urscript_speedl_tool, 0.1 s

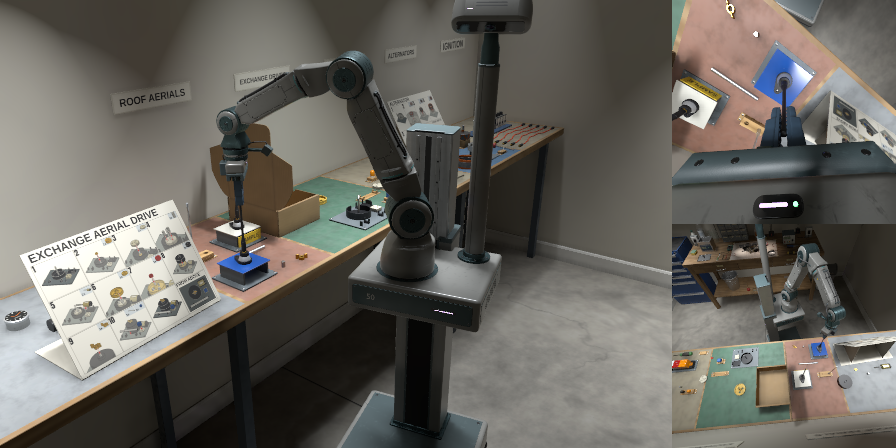R -278 545 1527, 0 100 0, 4 0 -100, 6. Base. Camera 1637, -1 38 93, 100 2 0

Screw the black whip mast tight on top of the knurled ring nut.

speedl(in_tool([0.000, 0.001, 0.000, 0.07, 0.01, 1.91]), a=5)
rq_move(254)
set_base([0.000, 0.000, 0.00])
